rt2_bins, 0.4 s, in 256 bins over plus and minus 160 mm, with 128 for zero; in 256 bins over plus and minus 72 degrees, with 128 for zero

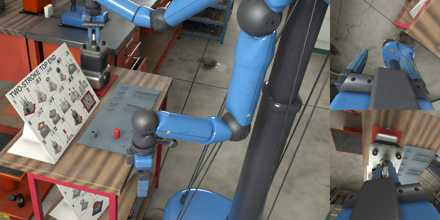R 635 -394 1028, 0 0 -100, -99 -15 0, 20. L 348 347 940, 0 0 -100, 17 -99 0, 94. Base. Camera 309 1145 1775, -1 -81 -58, -100 -4 8

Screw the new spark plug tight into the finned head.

0 128 128 128 128 128 39 255 128 128 128 128 128 128 0 128 128 128
